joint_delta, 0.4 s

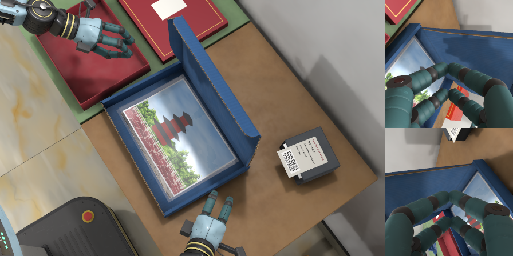R joints 24 68 -55 120 23 -23 -140, 505 -168 214, 71 48 -51, -42 -29 -86, 0, tips 18 -6 130, 19 7 131, -19 9 131, -19 -4 130. L joints 72 81 -106 108 -13 6 -95, 519 277 214, 68 -53 -51, 40 -31 86, 0, tips 18 5 130, 19 -8 130, -19 -7 131, -19 6 130. Torso joints 829. Base. Camera 364 -253 1221, 17 25 -95, 84 -54 1

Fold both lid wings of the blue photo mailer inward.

R594416524455542361509500t500502500i500497498m500497499r500502499 L863391177456418421760500t500498499i500504499m500504499r500498499
